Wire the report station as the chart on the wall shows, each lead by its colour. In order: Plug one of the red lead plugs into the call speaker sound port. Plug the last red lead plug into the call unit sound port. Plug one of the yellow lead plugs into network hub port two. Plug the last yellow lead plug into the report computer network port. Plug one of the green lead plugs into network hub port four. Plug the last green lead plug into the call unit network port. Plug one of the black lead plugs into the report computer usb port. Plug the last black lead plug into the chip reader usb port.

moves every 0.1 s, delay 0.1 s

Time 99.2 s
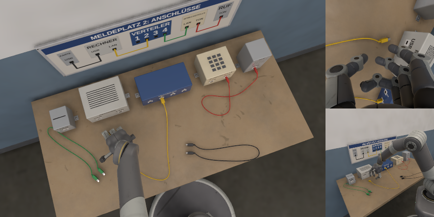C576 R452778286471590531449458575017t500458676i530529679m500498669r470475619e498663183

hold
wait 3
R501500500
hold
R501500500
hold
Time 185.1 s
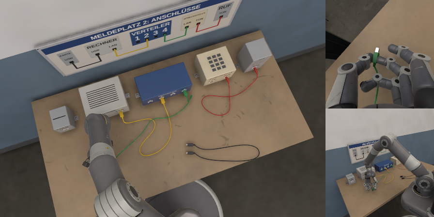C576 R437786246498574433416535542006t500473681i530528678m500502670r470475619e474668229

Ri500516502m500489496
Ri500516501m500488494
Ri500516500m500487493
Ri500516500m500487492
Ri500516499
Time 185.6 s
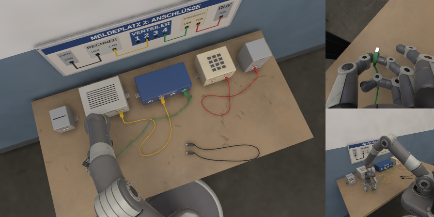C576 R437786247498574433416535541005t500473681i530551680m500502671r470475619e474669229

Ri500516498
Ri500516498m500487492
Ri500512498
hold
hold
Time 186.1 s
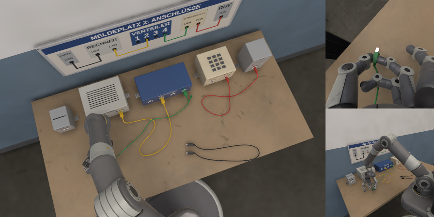C576 R437786247498574433416535541005t500473681i530573678m500502670r470475619e474669229

Ri500502501m500492497
Ri500505500m500489496
Ri500505500
Ri500507499m500488494
Ri500506499m500487492
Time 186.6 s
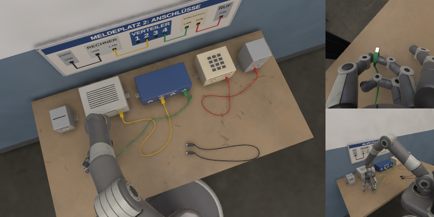C576 R437786247498574433416535541006t500474681i530582678m500503671r470475619e474669229

Ri500506499
Ri500506499
hold
hold
R499495506503502502500
R499490513505505504500
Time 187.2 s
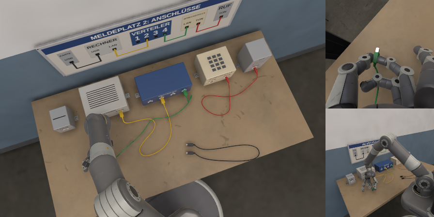C576 R437786247498574433416535541006t500474681i530591676m500502671r470475619e474669229

R501486519507507507500
R500484525510509508500
R500481528511510509500
R500480529512510510500
R501480530512510509500
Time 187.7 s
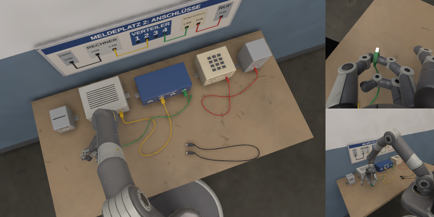C576 R436780256482581444419520555006t500474681i530591676m500503671r470475619e482660225

R504481530512510508500
R510483531513511507500
R518484532514511504500
R527486531515511500500
R534488530515511497500
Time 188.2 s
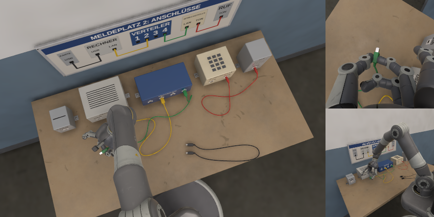C576 R439770274460586470430493571006t500474681i530591676m500502671r470475619e493652218

R539490528514510495500
R542492528513510494500
R542494526513510493500
R543496525512510492500
R544498524511510492500
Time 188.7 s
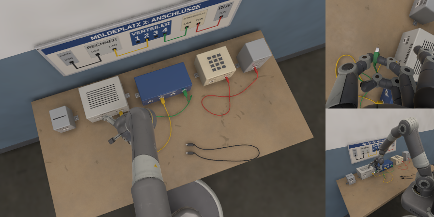C576 R461764293464593504445475580006t500474681i530591676m500502671r470475619e502645209

R545500522510511492500
R546503520508511492500
R547506518506511491500
R548508517505512491500
R548509515505512491500e484505503
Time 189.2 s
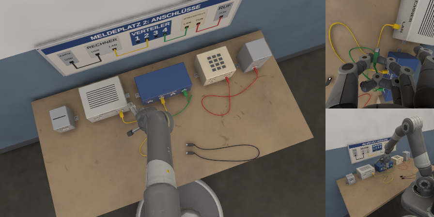C576 R486764305480595525458468585006t500474681i530591676m500502671r470475619e505644206

R548509515505512491500e472509505
R546508516505512492500e468513508
R547508516506512492500
R547509516507513492500
R545508516509513493500
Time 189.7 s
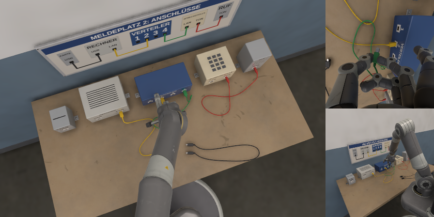C576 R513769314500593536473465590006t500474681i530591676m500502671r470475619e494648210

R541508516511513494500
R537507514513513496500
R532507512514512497500e521496510
R524505510513509498500
R517503507510507499500
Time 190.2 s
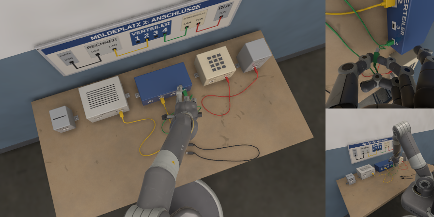C576 R535773323518583552491448585006t500474681i530591676m500502671r470475619e496651217

R514503506509506499500
R513503506509506499500
R517502508510507499500e525500510
R517502508510507499500e516503512
R517504508510507499500e516505515
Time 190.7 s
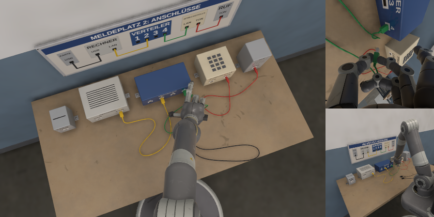C576 R545774328527572564501434575006t500474681i530591676m500502671r470475619e511648222

R522505510512509499500e518508519
R525505512514510499500e519511524
R526505513515511499500e516514527
R525505513515511499500e508518528
R525506512515510498500e501522530
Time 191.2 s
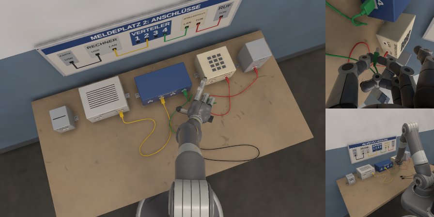C576 R557776334540556573512418556006t500474681i530591676m500502671r470475619e520653233

R525507513515510498500
R524509515514510498500
R517514516511508499500
R506518517506505499500
R498516515
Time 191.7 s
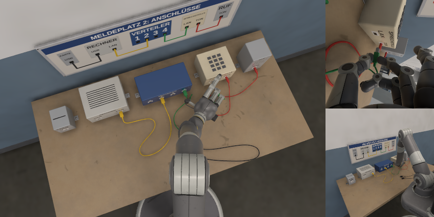C576 R570781342555536575518407531006t500474681i530591676m500502671r470475619e520666249

R496509508501500499500
hold
hold
hold
R499501504499500499500
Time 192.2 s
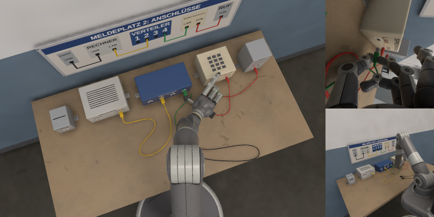C576 R569785346556534575518406529006t500474681i530591676m500502671r470475619e519672254

R497502509499499497500
R495503511499499496500
R496503510499500497500
R497501507499500498500
R498500504
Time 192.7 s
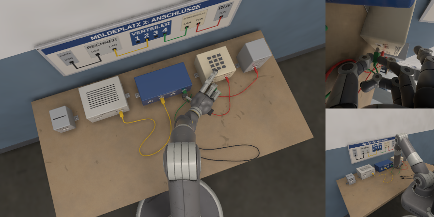C576 R568786350557532575513406530006t500474681i530591676m500502671r470475619e517675257

R499500503
R499500503501500499500
R499500503
R499500504502500500500
R500501505503499500500
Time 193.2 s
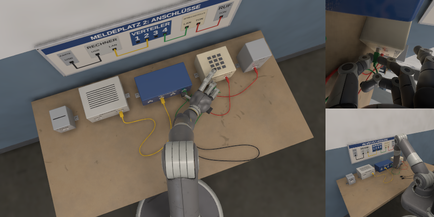C576 R567786352558531575512405530006t500474681i530591676m500503671r470475619e516676257

R500502506504499500500
R499502505503500500500
R500501504
hold
R500501504
